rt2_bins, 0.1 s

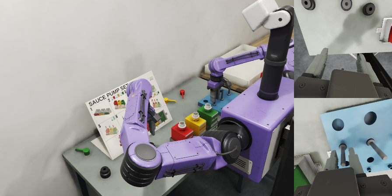R 449 -315 66, 0 0 -100, -2 -100 0, 27. L 387 290 219, 0 0 -100, -26 -97 0, 68. Base. Camera -245 817 925, 63 -56 -54, -69 -72 -7

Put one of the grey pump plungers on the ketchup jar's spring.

0 128 128 128 128 128 128 181 128 128 128 128 128 128 71 128 128 128
